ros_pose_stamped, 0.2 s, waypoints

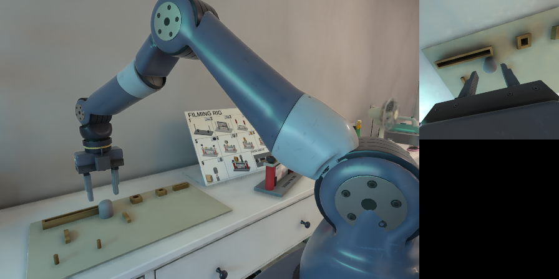R 606 217 991, 1 0 -100, 2 -100 0, 54. Base. Camera -45 331 1263, 79 -58 -21, -59 -80 -1
pose: {position: {x: 0.6063, y: 0.2168, z: 0.9907}, orientation: {x: -1.000, y: -0.010, z: -0.003, w: 0.001}}
gripper: {position: 0.0536}
base: {forward: 0.0000, left: 0.0000, turn_left: 0.000}

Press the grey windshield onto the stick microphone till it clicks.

pose: {position: {x: 0.6060, y: 0.2145, z: 0.9906}, orientation: {x: -1.000, y: -0.015, z: -0.001, w: -0.001}}
